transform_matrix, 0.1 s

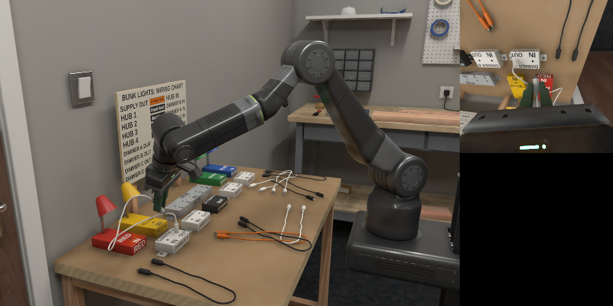R 636 336 147, 29 -16 -94, -2 99 -17, 12. Base. Camera 81 1183 567, 37 -89 -27, -92 -38 -1
matrix: -0.957 -0.022 0.291 0.636 -0.071 0.985 -0.157 0.336 -0.283 -0.171 -0.944 0.147; gripper: 0.012
base: 0.000 0.000 0.000

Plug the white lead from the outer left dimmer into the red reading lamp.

matrix: -0.884 0.164 0.438 0.660 0.075 0.974 -0.214 0.339 -0.461 -0.157 -0.873 0.150; gripper: 0.000
